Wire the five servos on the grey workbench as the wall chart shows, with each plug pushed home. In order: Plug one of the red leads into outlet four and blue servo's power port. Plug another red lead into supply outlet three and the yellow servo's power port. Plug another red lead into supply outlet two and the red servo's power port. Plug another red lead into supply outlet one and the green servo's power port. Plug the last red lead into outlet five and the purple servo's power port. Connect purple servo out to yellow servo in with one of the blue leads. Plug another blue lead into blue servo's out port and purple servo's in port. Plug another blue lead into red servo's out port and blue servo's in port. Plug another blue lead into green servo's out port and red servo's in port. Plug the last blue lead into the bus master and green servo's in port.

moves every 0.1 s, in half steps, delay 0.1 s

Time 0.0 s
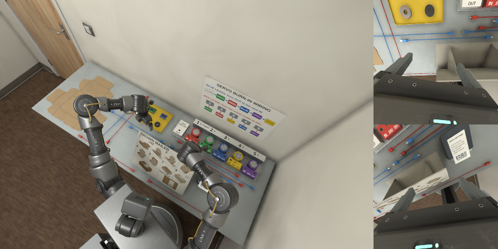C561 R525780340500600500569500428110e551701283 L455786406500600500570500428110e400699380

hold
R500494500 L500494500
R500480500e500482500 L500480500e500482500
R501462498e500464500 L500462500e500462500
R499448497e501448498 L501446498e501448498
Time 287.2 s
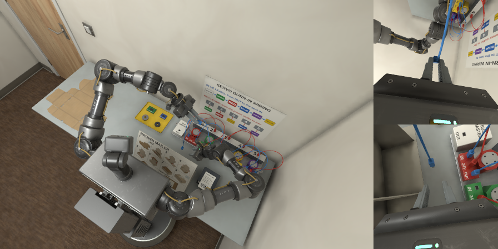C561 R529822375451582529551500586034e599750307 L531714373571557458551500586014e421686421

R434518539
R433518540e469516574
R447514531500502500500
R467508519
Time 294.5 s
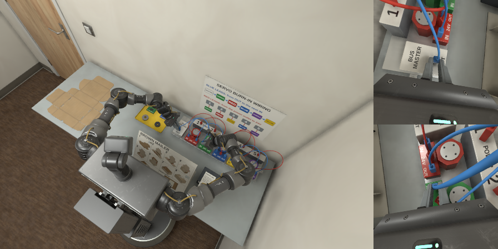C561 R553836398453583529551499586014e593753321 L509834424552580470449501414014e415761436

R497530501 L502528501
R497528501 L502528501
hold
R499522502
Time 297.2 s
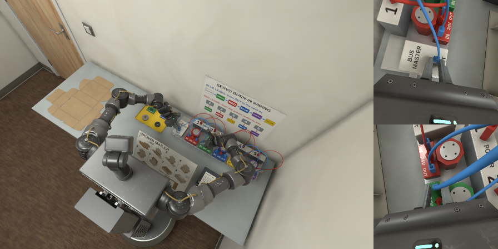C561 R552836399453584528552500586021e593753321 L509835424550581470449500414021e415761436

R503500499
R505492498 L497490503
R511478494 L491474507499500497500
R520450486 L480446514
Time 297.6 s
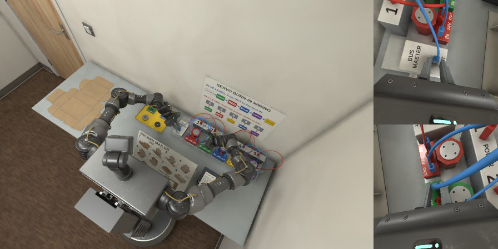C561 R553835398453584528552500586021e593753321 L508833425551581470449500414021e414760436

R532424478 L464424520
R548398469 L450400530
R558384460 L440384533
R567374455500504500500 L435376530
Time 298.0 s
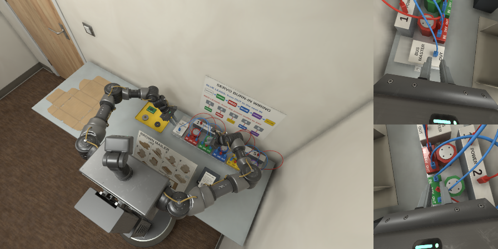C561 R563814392453584529552499585021e598742312 L499813430552580470449500414021e404750439

R568376447498512499500e523426425 L435378518e434422509
R564384430496532499500e523434397 L442390484
R556396417495552496500e521454375 L455410446
R543422405495572496500e516480358 L475444409
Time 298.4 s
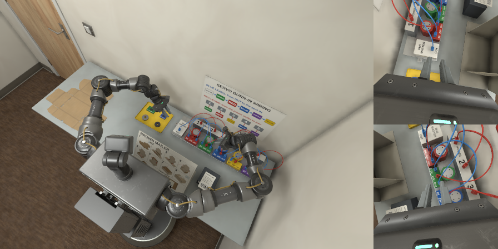C561 R574795381461585535567500574021e602730294 L489795428552580470449500414021e392738440

R530448406499582497500e507494361 L497476385
R514478413504586501500 L516510371499500502500
R504498424507582503500 L523526374
R498506444509566505500 L522528399
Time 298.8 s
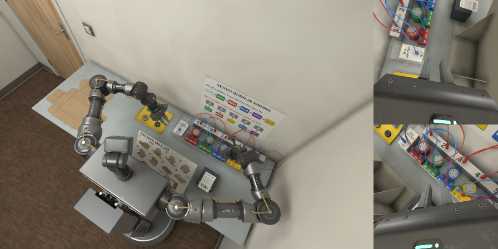C561 R578788364486584552596499528021e603731269 L491794405551581470450500414021e395739440

R497506463507544505500 L515520433
R496502483505522504500 L506510468
R498502495502508501500
L498502499
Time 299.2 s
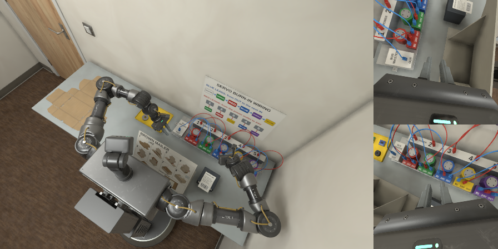C561 R577789359495582557600500508021e602733262 L493797396551581470450500414021e400741440

L500500500
hold
hold
L500500500
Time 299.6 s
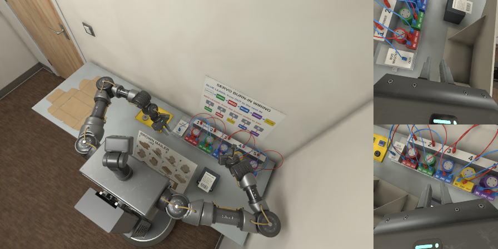C561 R578789359495582557600500508021e602733262 L493797396551580470450500414021e400741440

hold
hold
hold
hold
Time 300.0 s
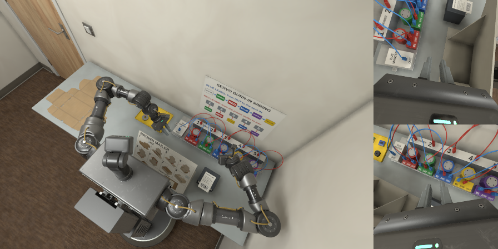C561 R577789359495582557600500508021e602733262 L493797396551580470449500414021e401741440

hold
hold
hold
hold
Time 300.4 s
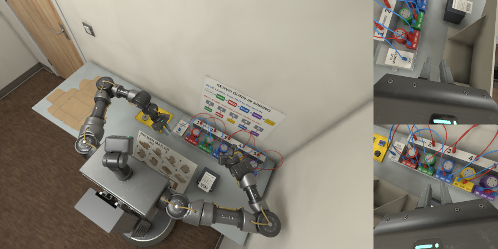C561 R578789359495582557600500508021e602733262 L493797396551580470449500414021e401741440

done
